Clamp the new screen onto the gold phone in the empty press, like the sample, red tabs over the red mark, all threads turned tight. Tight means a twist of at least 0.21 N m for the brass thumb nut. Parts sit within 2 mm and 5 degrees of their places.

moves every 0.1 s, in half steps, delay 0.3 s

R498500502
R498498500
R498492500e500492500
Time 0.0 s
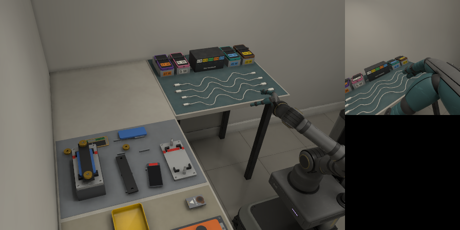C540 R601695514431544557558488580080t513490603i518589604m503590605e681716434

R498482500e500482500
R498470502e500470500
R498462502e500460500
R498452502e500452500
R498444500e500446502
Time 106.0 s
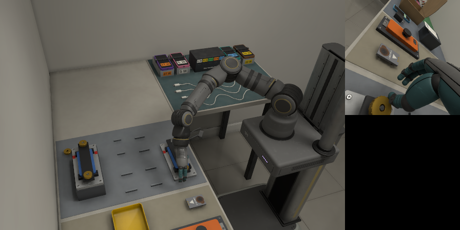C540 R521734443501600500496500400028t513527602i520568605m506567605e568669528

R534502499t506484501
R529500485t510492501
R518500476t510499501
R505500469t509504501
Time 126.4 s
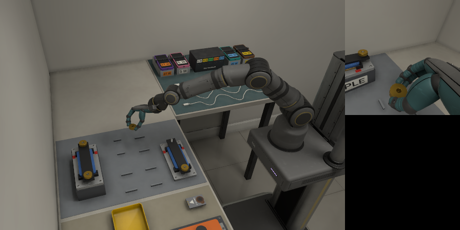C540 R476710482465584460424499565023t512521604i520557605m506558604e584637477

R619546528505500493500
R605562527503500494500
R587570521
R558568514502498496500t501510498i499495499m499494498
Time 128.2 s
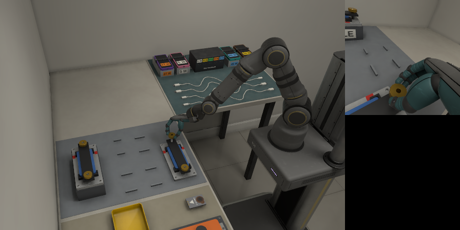C540 R511729490469588463424500564023t512521605i520556605m505558605e596628491

hold
R500504500
R500508498500498502500
R500512498
R500514500500500502500
R500514500
R500514500
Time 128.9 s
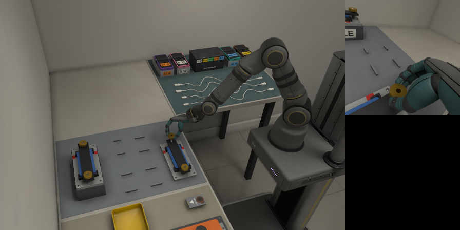C540 R511731490469588463423500564023t512521605i520556605m505558605e595629491

R500514500
R500514500
R500510500
hold
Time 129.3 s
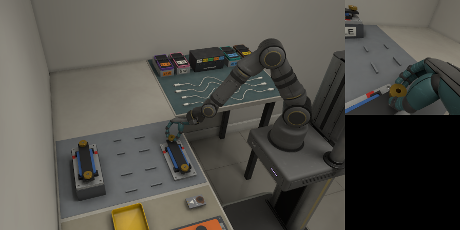C540 R511733490469588463423499564023t512521605i520556605m505558605e593630492

R498502500
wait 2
R498502500508494495500t500507499i499497500m500497499
R498502498517488488500t500502500i500499500m500499500
R496500498526482483500t500499500i500501500m500501500
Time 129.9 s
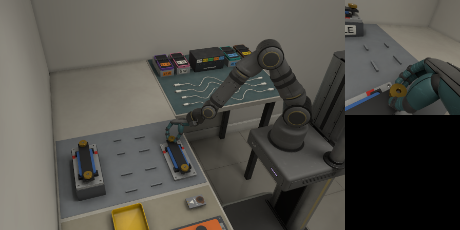C540 R511734490468588464423499564023t512520605i520556605m505557605e592631492

R496500496528480481500t500499500i500502500m500502500
R496500496530480483500t499498500i500502500m500502500
R498500498528480483500t499498500i500503500m500503500
R498500496530480483500t500494500i500506500m500506500
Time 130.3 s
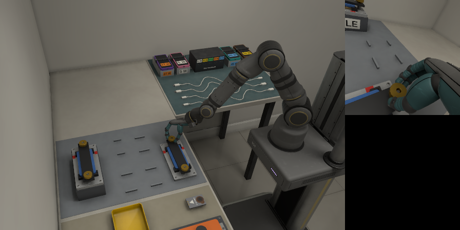C540 R511735490478594472418498557026t513518605i520557605m505558605e592630486

R498498498530480481500t500493500i500508500m500508500
R496498496530480481500i500507500
R494498497528480483500
R477498494519478490500
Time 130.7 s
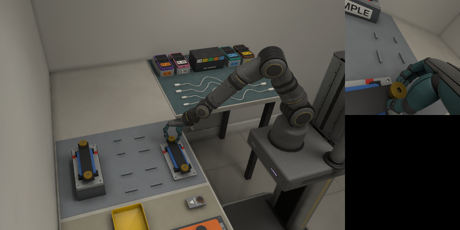C540 R511735490493599490411498545039t512513605i520564605m505566605e591631475

R459496492512474495500i500501500
R455498493504472498500
R461498492500470500500
R466498497498470500500t500505499
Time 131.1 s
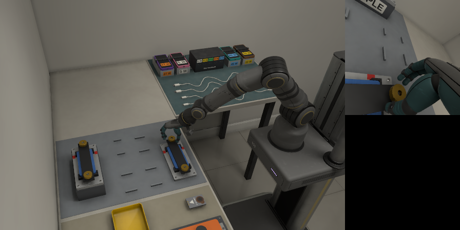C540 R508735489499600500406499534044t512510605i520567605m505568605e589634468

R466498505498470502500t500509499
R471498513500470502500t498511499
R480498520500470502500t495511499
R492498525500470500500t492509500
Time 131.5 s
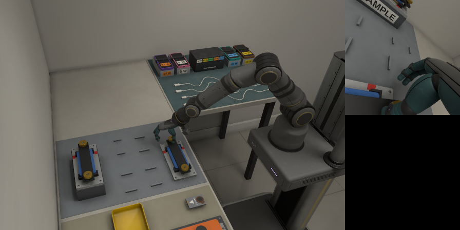C540 R502735487500600500401500517050t517505604i520567605m505568605e586635477

R507500525500470500500t490505500
R518500520498470500500t491500500
R527500511498468500500t493496500
R528500501498468500500t496493501
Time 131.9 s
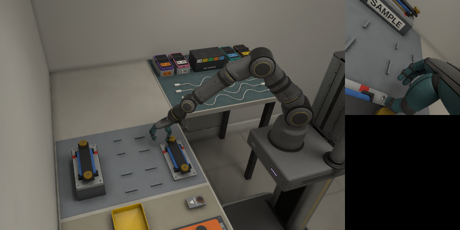C540 R500734491500600500400500500035t515519604i520567605m505568605e585636490

R529500491500468500500t499491501
R524500481500470500500t502492501
R521500474500470500500t504492501
R513500469498470500500t506495500
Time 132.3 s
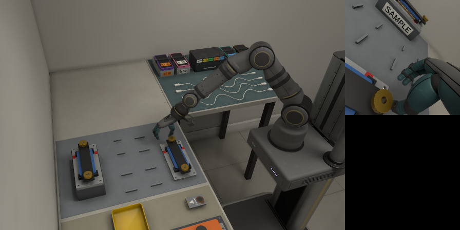C540 R505735492500600500402500479040t506515604i520567605m505568605e589636502

R507500465498470500500t508498500
R499498466498472500500t509501500
R491498469500472500500t509505501
R479498474500472500500t507508501
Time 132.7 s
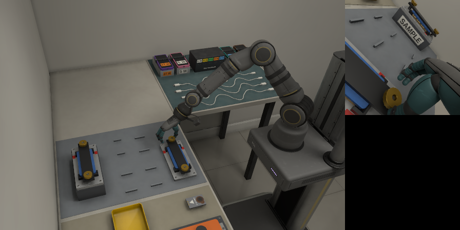C540 R507735487500600500407500464050t507504604i520567605m505568605e590638508

R472500481500470500500t504510500
R469500493500470500500t500510500
R472500503500470500500t496510500
R481500514500470500500
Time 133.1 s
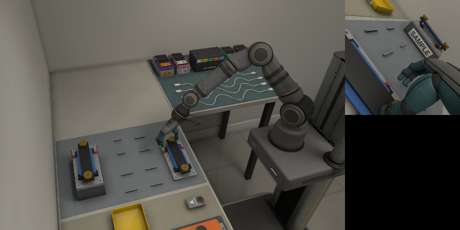C540 R505734482500600500416500446047t520507604i520567605m505568605e588641510

R490502521500470500500t493504500
R503502528500470500500t491500500
R511504529500470500500t491496500
R521504524500470500500t492491500
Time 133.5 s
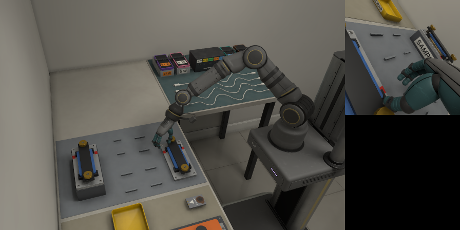C540 R502734483500600500427500432035t518520604i520567605m505568605e586647514

R526504517500470500500t495488500
R533502505500470500500t499486501
R534502499500472500500t502487501
R533502505500480498500t504491501
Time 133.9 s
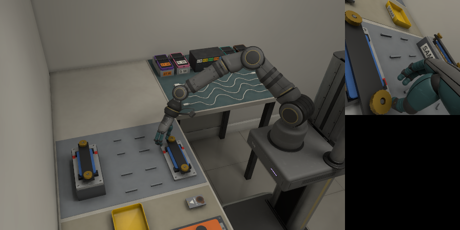C540 R504734487500600500438499421036t508519603i520567605m505568605e587651519

R526504517t506496500
R516502520t505500500
Rt503504500
Rt501505500
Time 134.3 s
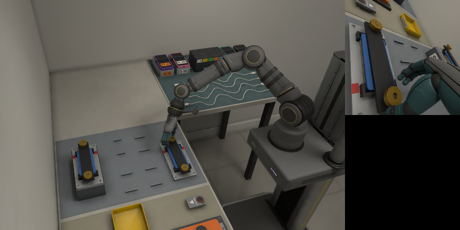C540 R510735489500600500449500414049t511506604i520567605m505568605e589651522

R500500500500500500500
hold
R500498496
R498496478
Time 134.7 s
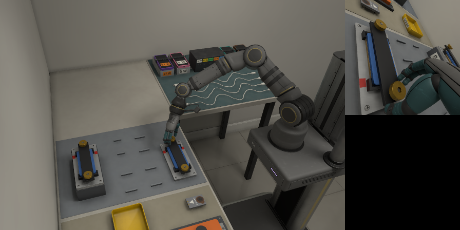C540 R511735490500600500449500414045t513510604i520567605m505568605e590651523

R498494458
R495494452
R494496458
R484498465498500500500t501506500
R475498470t500510500
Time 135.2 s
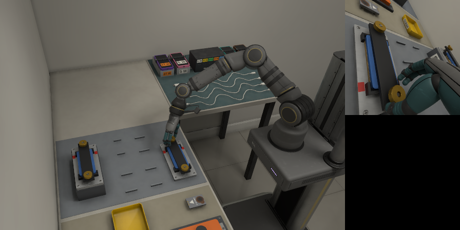C540 R511735486500600500449500414046t512508604i520567605m505568605e589650521

R464500484t497512500
R462500500500500502500t494513500
R468502517t491510500
R479502530t489505500
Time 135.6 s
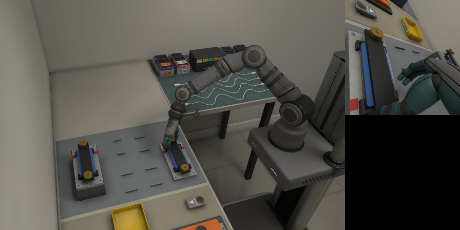C540 R509734480500600499449499414049t519506604i520567605m505568605e586651518

R494502537t491499500
R506502538t493495500
R517502530t496492500
R526502519t499489501
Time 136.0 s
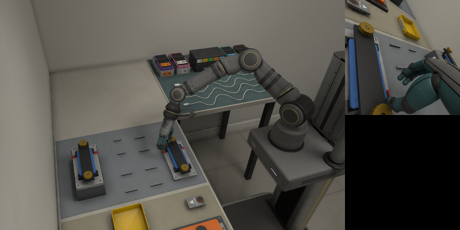C540 R504734483500600499449499414033t511521604i520567605m505568605e584653518

R531500505t503488501
R531500493t506490501
R526500479t509493501
R517500472t511498501
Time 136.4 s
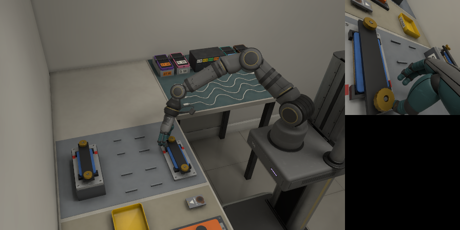C540 R506734486499600499449499414039t504516604i520567605m505568605e587652521

R503500468t510503501
R489500467t508507500
R475500472t505510500
R468500483t501512500
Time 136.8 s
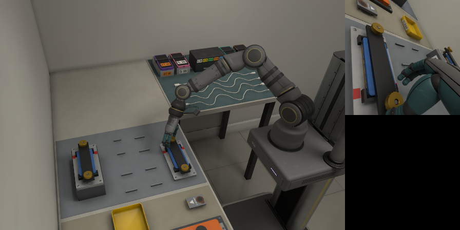C540 R510734484500600499449499414053t511502604i520567605m505568605e588650521

R466500499t497511500
R469500515t495509500
R479502530t494505500
R490502537t492501500
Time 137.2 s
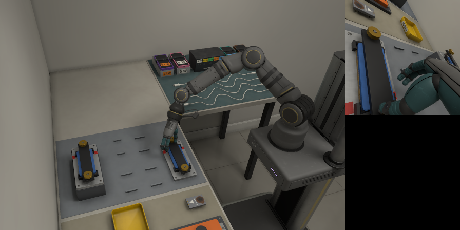C540 R507734479500600499449499414043t522511604i520567605m505568605e585652518

R504502538t490496501
R515504533t489491501
R527504523t492485501
R533504511t496481502
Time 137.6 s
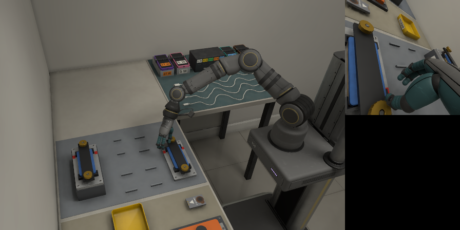C540 R504734483500600499449499414031t518524603i520567605m505568605e584653519

R534502497t502480502
R530502483t506484501
R517500474t511492501
R503500470t510499501
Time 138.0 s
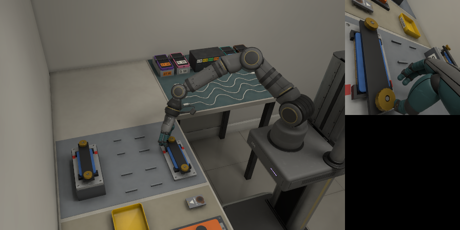C540 R507735486499600499449499414041t502514603i520567605m505568605e588652521

R487500469t508504501
R475500474t505508500
R468500485t501511500
R466500497t497513500
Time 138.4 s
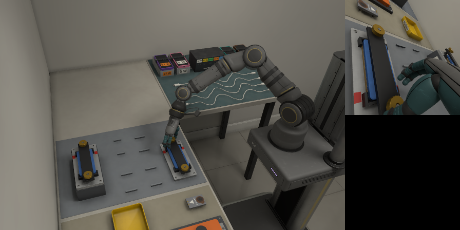C540 R510735482500600499449499414056t513499604i520567605m505568605e588650520

R469500515t495512500
R475502531t490511500
R488502539t488505500
R500502542t487499500
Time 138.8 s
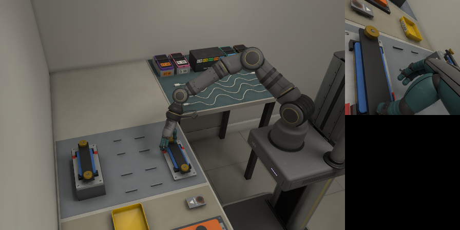C540 R506735479500600499449499414047t524507604i520567605m505568605e584652518

R502502544t489493501
R498504544t493488502
R506502538t497485502
R518500522t502492501
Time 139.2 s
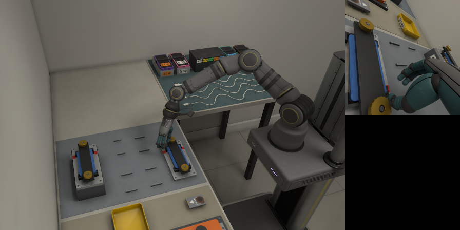C540 R504735484500600499449499414030t512524602i520567605m505568605e585654519

R535500508t504497500
R542502498t505500500
R534502495
hold
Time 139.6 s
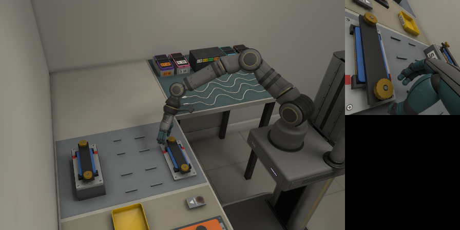C540 R507735490499600499449499414044t510510605i520567605m505568605e587653522

hold
hold
hold
R500500500500456500500
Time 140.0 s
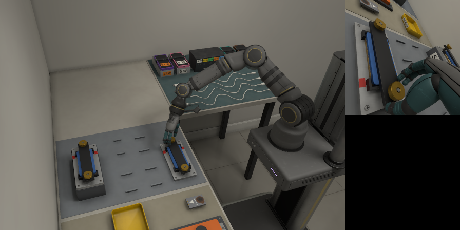C540 R511735490499600499449499414044t513511605i520567605m505568605e590651523

R500500500500420500500t500503500i500497500m500497500
R500500500500422500500t500505500i500495500m500495500
R500502502500456500500t500505500m500495500
R500500500t500505500i500495500m500495500
